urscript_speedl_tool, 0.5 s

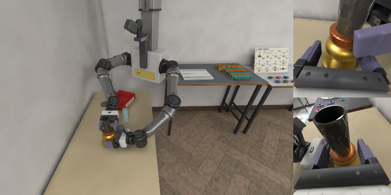R -214 579 552, 0 30 -95, -100 0 0, 70. L -201 638 541, -96 16 21, 21 0 98, 94. Camera 679, 0 56 83, 100 0 0

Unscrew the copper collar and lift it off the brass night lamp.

speedl(in_tool([0.004, 0.000, 0.020, 0.00, 0.00, 0.00]), a=5) # right
rq_move(65) # right
speedl(in_tool([0.002, 0.001, 0.013, 0.00, 0.00, 0.00]), a=5) # left
rq_move(0) # left
